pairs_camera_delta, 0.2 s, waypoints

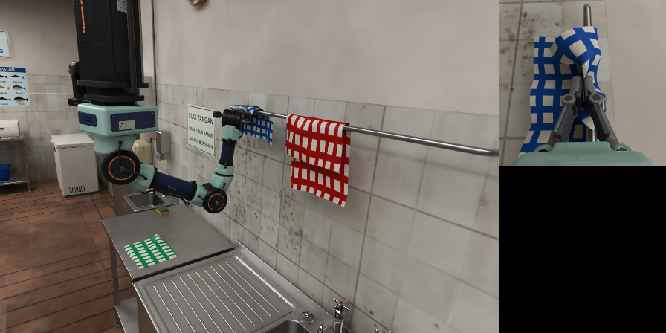R -25 -233 1357, 16 -26 95, 3 -96 -27, 2. Base. Camera 985, 4 -96 -27

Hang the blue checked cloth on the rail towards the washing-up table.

position x=+0 y=+10 z=+4 rotation rx=+5.4 ry=+2.2 rz=-7.0 grip=-2 | base forward=+0 left=+0 turn_left=+0.0
